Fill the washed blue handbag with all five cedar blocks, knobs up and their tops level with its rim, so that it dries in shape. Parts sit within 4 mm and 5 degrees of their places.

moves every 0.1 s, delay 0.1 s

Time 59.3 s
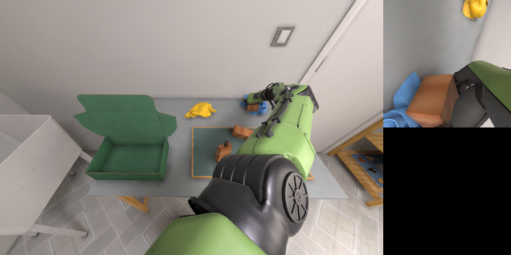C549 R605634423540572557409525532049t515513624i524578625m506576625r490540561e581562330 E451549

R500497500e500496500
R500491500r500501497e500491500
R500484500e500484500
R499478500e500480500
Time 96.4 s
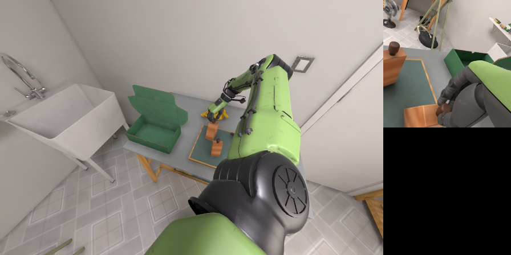C549 R536639387500600500408500461009t514534624i525558626m506557625r490541558e560547344 E451549

R500488500i497492497r500501498e499489500
R500481499e500482500
R500476498e500478500
R500472499t503514496i498490496r500501500e499476500
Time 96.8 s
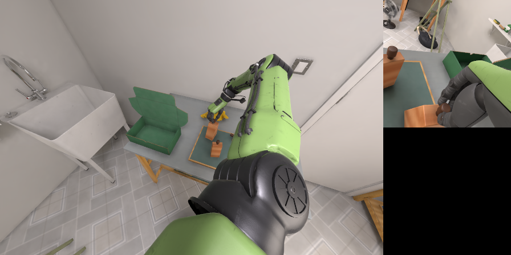C549 R536639387500600500408500460009t515534624i524559626m506557625r490542556e560546344 E451549

R500469499t503515495i498489496m500495498r500501500e499476500
R499471499t503516495i497488496m500494498e499476500
R499475499e499477500
R500475498501500499500e499477500
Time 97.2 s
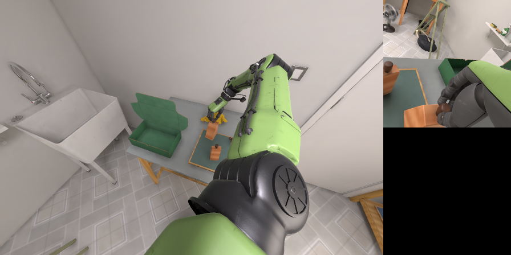C549 R536637388499600499408499460009t515535624i525559626m506557625r490543556e560545344 E451549

R500475498e500477500
R500475498e500477500
R500475498e500477500
R500475499e500477500
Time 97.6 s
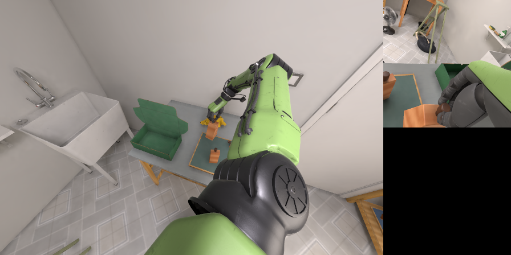C549 R536637388499600499408499460009t515535624i524559626m506557625r490543556e560545344 E451549

R500476499e500477500
R500475498e500477500
R500475498e500477500
R500478499e500478500
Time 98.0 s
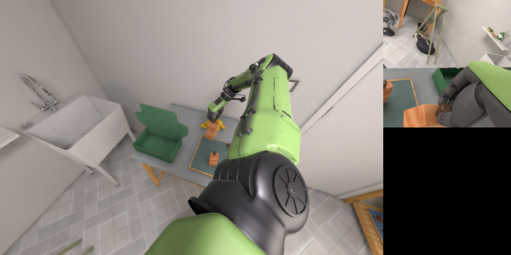C549 R536637388499600499408499460009t515535624i524559626m506557625r490543556e560547344 E451549

R500483499e501480500
R500490498e501488500
hold
hold
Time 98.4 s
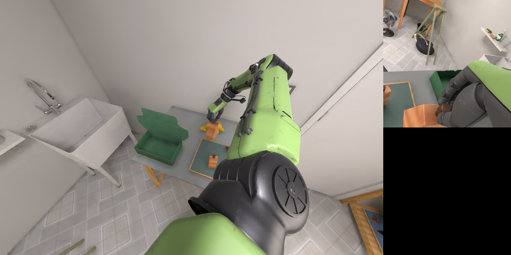C549 R536639387500600500408500460009t515535624i524559626m506557625r490543556e560547344 E451549

hold
hold
hold
R498498500 B500500498
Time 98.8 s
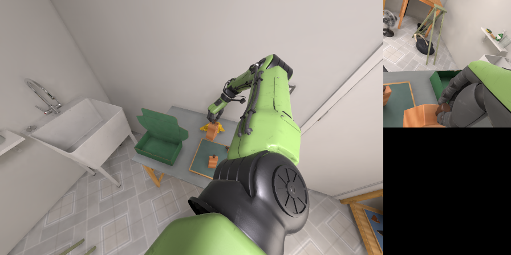C549 R536639387500600500408500460009t515535624i524559626m506557625r490543556e560547344 E451549

B500500490
B500500478
R502500500 B500500465
B500500453
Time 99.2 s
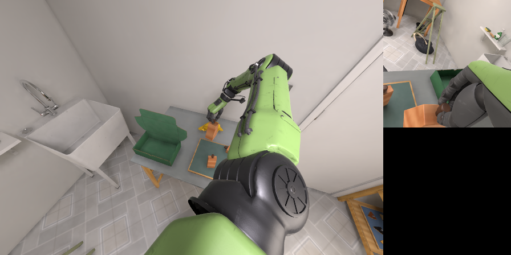C549 R536639387500600500408500460009t515535624i524559626m506557625r490543556e561547344 E451549

R503500499 B500500443
B500500434
R501499499 B500500428
B500500423
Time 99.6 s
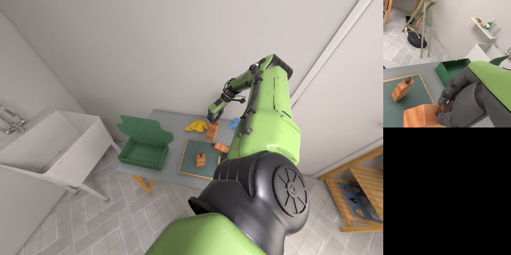C549 R536639387500600500408500460009t515535624i524559626m506557625r490543556e564547343 E451549

B499500422
B499500421
B499500422
B499500425
